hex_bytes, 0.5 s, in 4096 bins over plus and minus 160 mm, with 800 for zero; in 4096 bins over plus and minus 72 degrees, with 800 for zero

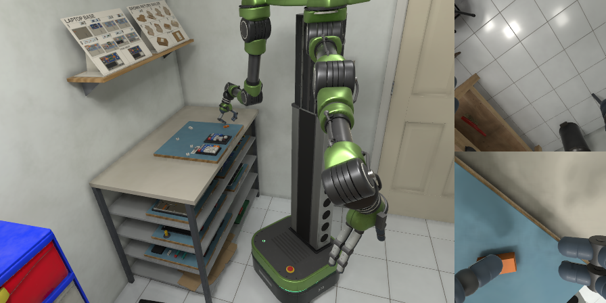R -68 863 1930, 13 99 6, 90 -14 41, 45, tips 0 -31 129, 12 30 131, -12 30 131. L 254 571 496, 0 100 1, 87 0 49, 126, tips 0 75 145, 12 -74 147, -12 -74 147. Base. Camera 906, -5 49 87, 100 10 0

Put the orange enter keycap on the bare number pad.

7676B578B8BD7FD7FFA59800800800800800800800800800800800800800800800000800800800800800800800800800800800800
